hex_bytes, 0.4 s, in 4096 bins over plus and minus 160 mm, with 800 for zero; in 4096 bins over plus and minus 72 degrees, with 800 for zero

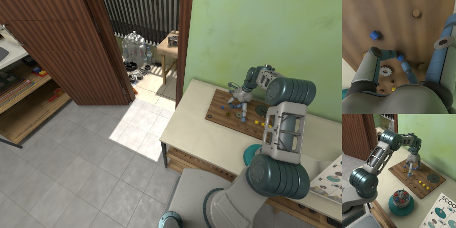R 438 707 544, 0 100 -1, 100 0 7, 26, tips 0 -23 158, 124 0 138, 0 23 157, -124 0 138. Base. Camera 1543, 0 83 56, 100 0 0

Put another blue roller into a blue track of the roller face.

80080481A800800800E3280083A8098008008008007C8800800800800800800800
